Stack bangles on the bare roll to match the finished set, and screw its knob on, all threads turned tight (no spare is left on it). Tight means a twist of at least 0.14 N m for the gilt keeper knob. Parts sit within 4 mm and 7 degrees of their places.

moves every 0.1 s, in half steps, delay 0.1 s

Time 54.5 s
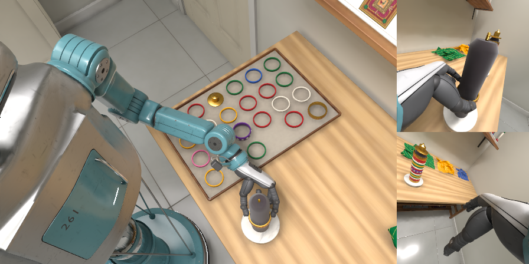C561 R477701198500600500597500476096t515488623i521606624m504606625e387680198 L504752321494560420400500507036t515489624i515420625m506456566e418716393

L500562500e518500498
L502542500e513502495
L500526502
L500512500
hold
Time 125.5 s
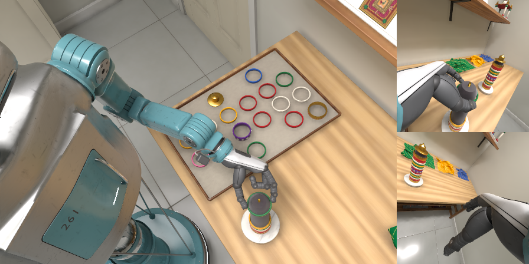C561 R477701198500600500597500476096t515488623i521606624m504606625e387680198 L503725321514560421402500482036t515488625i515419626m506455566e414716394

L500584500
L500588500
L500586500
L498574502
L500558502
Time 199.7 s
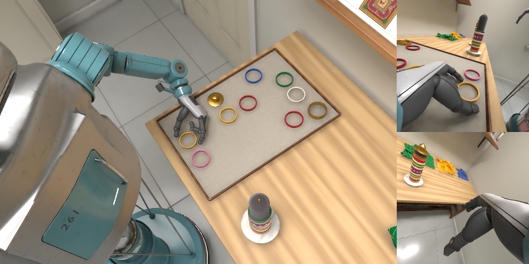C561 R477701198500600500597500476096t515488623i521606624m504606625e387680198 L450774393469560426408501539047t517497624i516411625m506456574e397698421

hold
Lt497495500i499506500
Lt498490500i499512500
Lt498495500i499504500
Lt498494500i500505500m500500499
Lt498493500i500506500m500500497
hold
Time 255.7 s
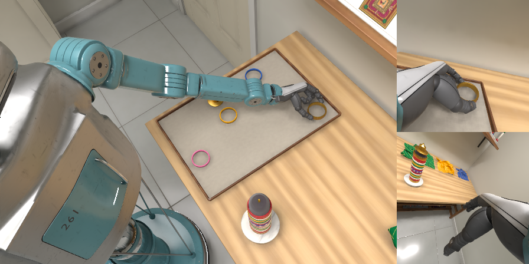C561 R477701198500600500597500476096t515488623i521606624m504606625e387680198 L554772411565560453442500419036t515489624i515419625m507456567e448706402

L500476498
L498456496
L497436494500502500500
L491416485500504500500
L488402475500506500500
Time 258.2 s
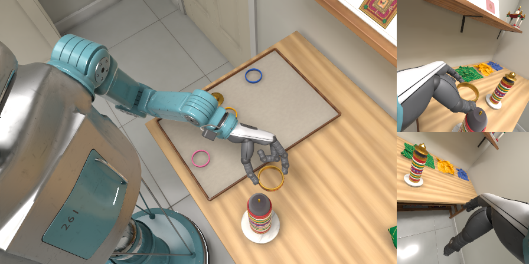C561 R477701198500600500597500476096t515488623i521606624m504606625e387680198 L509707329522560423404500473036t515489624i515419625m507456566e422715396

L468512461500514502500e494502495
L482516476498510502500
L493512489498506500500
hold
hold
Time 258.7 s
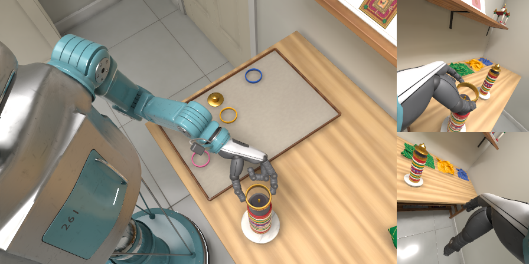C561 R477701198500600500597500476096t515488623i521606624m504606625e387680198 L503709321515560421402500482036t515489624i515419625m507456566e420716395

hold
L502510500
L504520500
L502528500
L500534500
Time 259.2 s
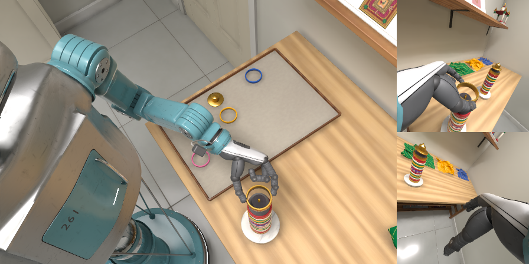C561 R477701198500600500597500476096t515488623i521606624m504606625e387680198 L503712321515560421402500482036t515489624i515419625m507456566e420716395

L500542500
L500544500
L500536500
L500524500
L500512500
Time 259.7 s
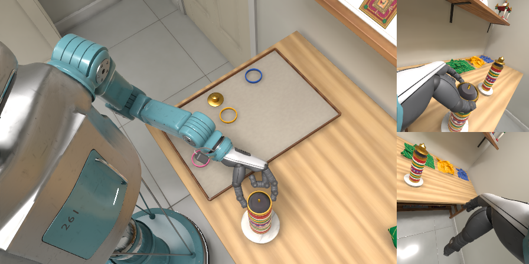C561 R477701198500600500597500476096t515488623i521606624m504606625e387680198 L503722321515560421402500482036t515489624i515419625m507456566e415716396

hold
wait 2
Lt500497500i501503500
Lt501500500i500501500
Lt500501500i500499500
Lt500502500i500498500
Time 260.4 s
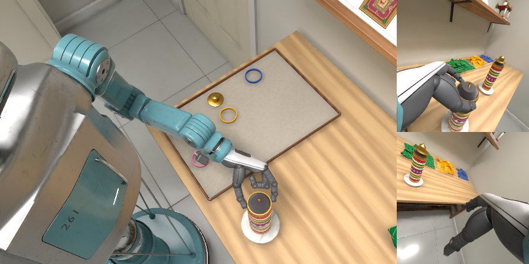C561 R477701198500600500597500476096t515488623i521606624m504606625e387680198 L503723321515560421402500482036t515489624i515419625m507456566e415716396

Lt500502500i500497500
Lt500503500i500497500
Lt500507500i500493500m500500503
Lt500505500m500500506
Lm500500506
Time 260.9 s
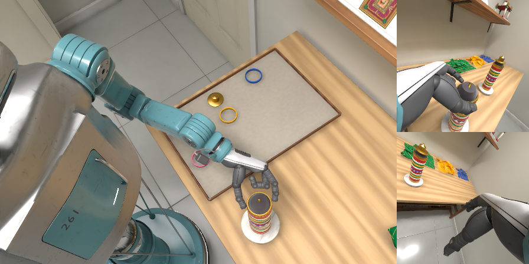C561 R477701198500600500597500476096t515488623i521606624m504606625e387680198 L503723321515560421402500482043t515494624i515414625m507456566e415716396

Lm500500505
L499500508
L496500520502500500500m500500502
L494502540506498503500
L490508557512496503500
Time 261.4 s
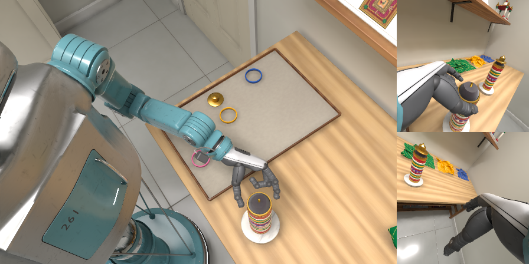C561 R477701198500600500597500476096t515488623i521606624m504606625e387680198 L503723323515560422402500482048t515497624i515410625m507457573e414715398

L488518577518494504500
L485528591524490504500
L482536599529486507500
L480540599531486509500
L480540599531486509500e466470539
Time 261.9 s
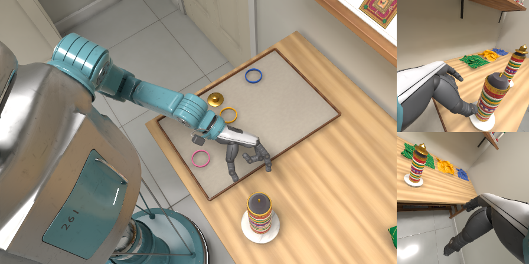C561 R477701198500600500597500476096t515488623i521606624m504606625e387680198 L499729344517574434403500474048t515497624i515410625m507457574e407709409

L480540599529486509500
L478540600529484509500
L476540600529484511500
L474538598527486511500
L474538600527486511500
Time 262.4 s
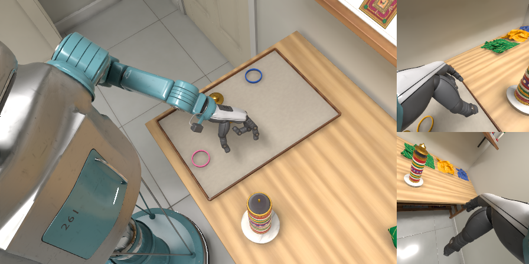C561 R477701198500600500597500476096t515488623i521606624m504606625e387680198 L493740371517589458408500462048t515497624i515410625m507457574e398702417

L472536600525488513500e476470524
L470534600525488513500e479468526
L470532600523490512500
L466530601521490512500
L464528601521492512500
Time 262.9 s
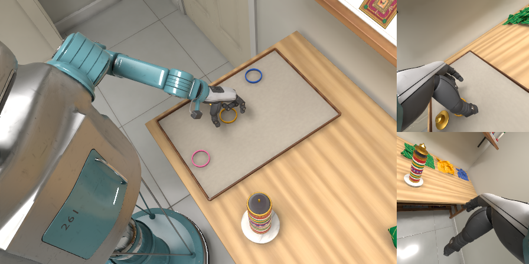C561 R477701198500600500597500476096t515488623i521606624m504606625e387680198 L485749398510598481412500452048t515497624i515410625m507457574e391694423

L462528599521492510500
L463528593517494510500
L466524581513496507500
L474522560512498505500
L482522538508498505500
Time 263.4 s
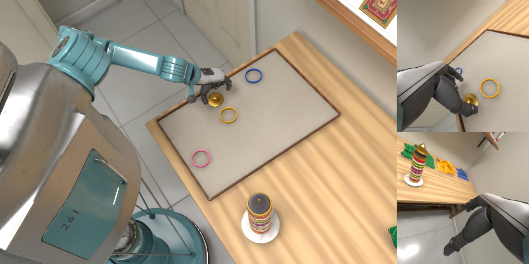C561 R477701198500600500597500476096t515488623i521606624m504606625e387680198 L476757424502600496415500447048t515497624i515410625m507457574e385686427

L490518519e502498502
Le502498502
hold
L500500500
L500500500500498500500
hold
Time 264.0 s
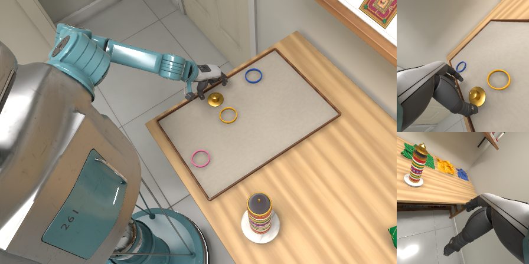C561 R477701198500600500597500476096t515488623i521606624m504606625e387680198 L473760429500600500416500446048t515497624i515410625m507457574e385685427

hold
hold
Lt500502500i501497500m499500504
Lt500506501i503492501m499497521
Lt500512500i505487500m498477542
Lt500512499i505489499m498445544
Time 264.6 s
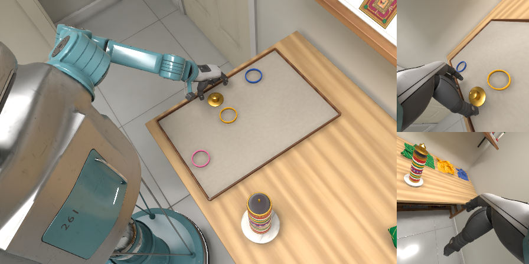C561 R477701198500600500597500476096t515488623i521606624m504606625e387680198 L473760429500600500416500445056t515501625i517404626m506456588e385686427

Lt500509498i503493498m499448528
Lm500465508
Lm500482500
Li501497499
Lt500498501i501501500m500503500
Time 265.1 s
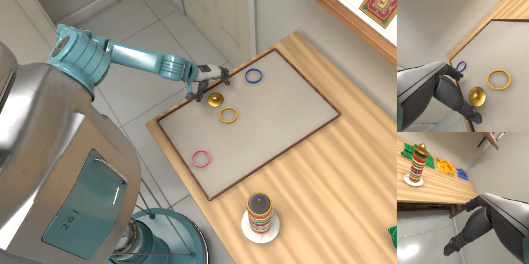C561 R477701198500600500597500476096t515488623i521606624m504606625e387680198 L473760429500600500416500445096t515512623i520398625m504396626e385686427

L500502500t500492502i500506500m500511500
Lt500489502i500509500m500511500
L500506500t500487501i500508499m500511500
L500510500i500508499m500512500
L500512500i500510500m500512500
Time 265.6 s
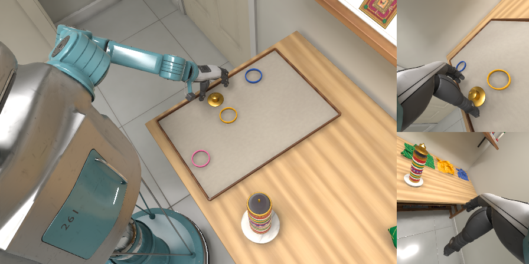C561 R477701198500600500597500476096t515488623i521606624m504606625e387680198 L473761429500600500416500445075t515499626i521409626m504409626e385686426

L500514500t500496499i500512500m500512500
L500516502t500492499i500512500m500512500
L500516500t500491500i500512500m500513500
L500518500t500490500i500512500m500513500
L500518500t500489500i500512500m500506500
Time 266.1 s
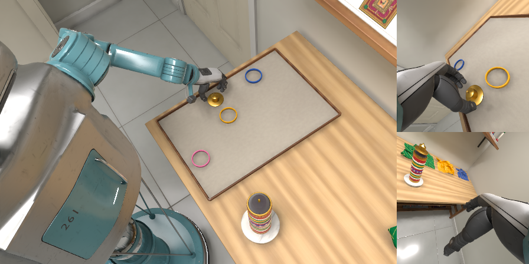C561 R477701198500600500597500476096t515488623i521606624m504606625e387680198 L473765429500600500416500445046t515489625i521427626m504429626e385688425

L500516500t500490500i500506500m500505500
L500514500t500489500i500504500
L500512500t500495500
L500512500t501498499i500505499m500502499
L500508500t501493498i500510498m500506498
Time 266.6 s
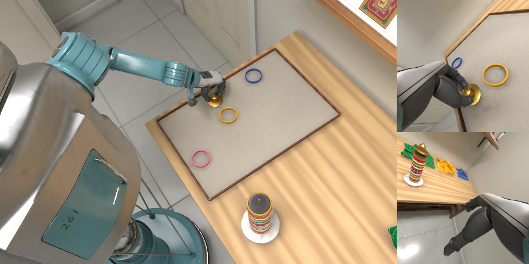C561 R477701198500600500597500476096t515488623i521606624m504606625e387680198 L473769429500600500416500445025t515476625i521436626m504436626e386690424

L500504500i500509498
Lt500496499i500504499m500503499
Lt500495499i500504499m500501500
Lt501493499
L500502500t501492499
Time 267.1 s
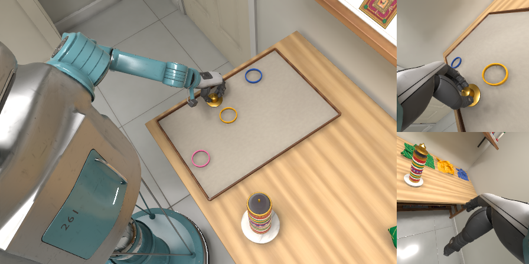C561 R477701198500600500597500476096t515488623i521606624m504606625e387680198 L473769429500600500416500445022t515476624i521439625m504439625e386691423

Lt501491499i499505499m500502500
Lt501491498i499506498m500503499
Lt501492498
Lt501494498
Lt501494499i500505499m500502500
hold
Lt501491498m501502499
Lt501492498
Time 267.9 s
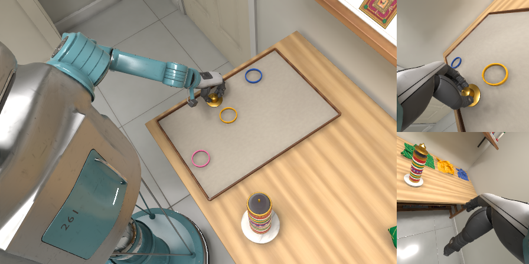C561 R477701198500600500597500476096t515488623i521606624m504606625e387680198 L473769429500600500416500445021t515476624i521440626m504440625e386691423

Lt500493499m500501499
hold
Lt501492499
L500496500
L502486498500502500500t501494499
L511470493500504500500t501495499i500504499
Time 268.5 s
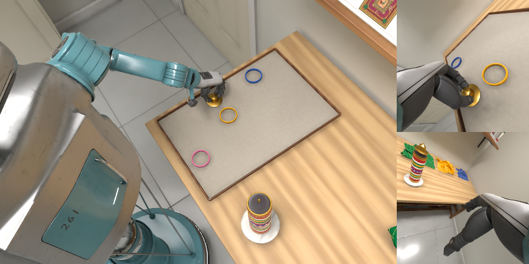C561 R477701198500600500597500476096t515488623i521606624m504606625e387680198 L473769429500600500416500446021t515476624i521439626m504440625e386690423

L522454484500508500500t500497500i500503499e511478527
L535438471500514500500e523476534
L544428460500518500500t501495499e534474538
L551424449500520500500i499503499e545478537
L552424443500522500500e553480535
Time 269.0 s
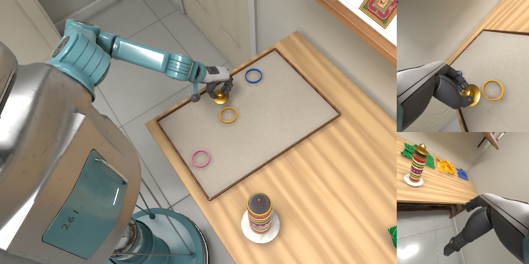C561 R477701198500600500597500476096t515488623i521606624m504606625e387680198 L481754422500600500411500455022t515476625i522439626m504440625e390685430

L550428437500524500500
L549430432500524500500t500494499i500504499
L547432430500524500500t500493499
L545434428498524500500
L542436424498524500500e585482516
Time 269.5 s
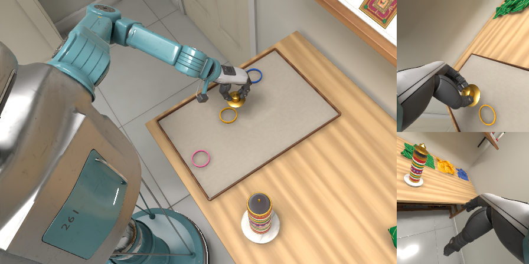C561 R477701198500600500597500476096t515488623i521606624m504606625e387680198 L494736405500600500403500475021t515476624i521439626m504440625e406682438

L538438419500524500500t500495499e591480513
L534440417500524500500e598476508
L533442415500522500500t500496499
L529444412498520500500
L525448414498518500500t500495499
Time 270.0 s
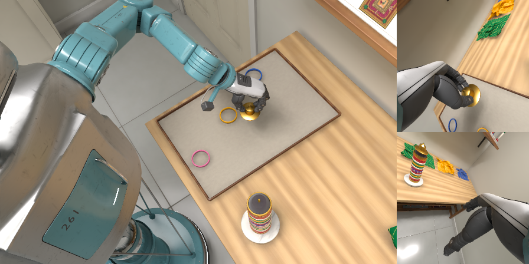C561 R477701198500600500597500476096t515488623i521606624m504606625e387680198 L503720384500600500400500496022t515476624i521439626m504440625e430676440

L518452417500518500500t500494499e585492470
L514454415500516500500e575528451
L513456409498516500500t501494499e571550435
L509458404498514500500
L506458400498514500500
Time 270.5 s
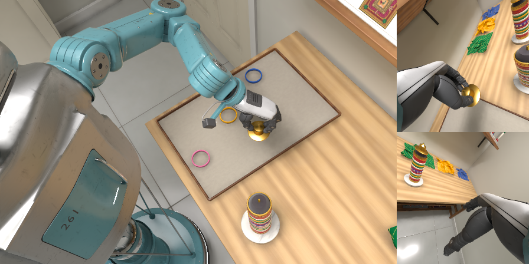C561 R477701198500600500597500476096t515488623i521606624m504606625e387680198 L508708361500600501401500511022t515476624i521439626m504440625e453678431

L500460396498512500500
L496464395498510500500
L490468397498508498500
L486474400500506500500e554502401
L481480410500504500500e550480421
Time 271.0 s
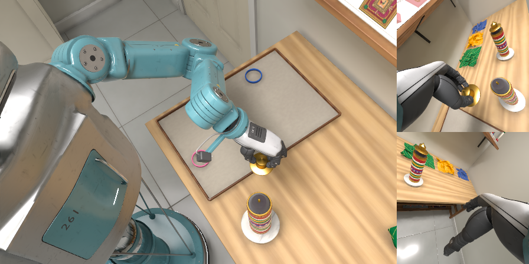C561 R477701198500600500597500476096t515488623i521606624m504606625e387680198 L507699334500600500402500520022t515476624i521439626m504440625e471688404

L483484426498504500500e542470444
L487492448498504500500e528476465
L491496469498504500500e516486479
Lt500495499e507492493
L498500498500502500500t500496500
